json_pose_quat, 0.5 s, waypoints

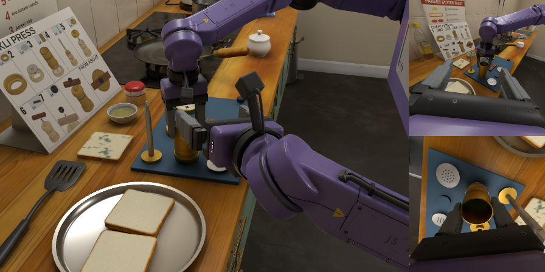R 585 43 99, 0 0 -100, 87 49 -1, 58. L 471 300 287, 55 -82 -17, -83 -54 -13, 94. Base. Camera 371 846 616, 17 -82 -55, -98 -20 -1
{"right": {"position": [0.585, 0.043, 0.099], "rotation": [0.001, -0.506, -0.862, 0.003], "gripper": 0.058}, "left": {"position": [0.471, 0.300, 0.287], "rotation": [0.263, 0.651, -0.403, 0.587], "gripper": 0.094}, "base": [0.000, 0.000, 0.000]}

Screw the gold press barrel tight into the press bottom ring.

{"right": {"position": [0.596, 0.001, 0.139], "rotation": [-0.001, -0.447, -0.895, 0.000], "gripper": 0.047}, "left": {"position": [0.471, 0.301, 0.288]}}
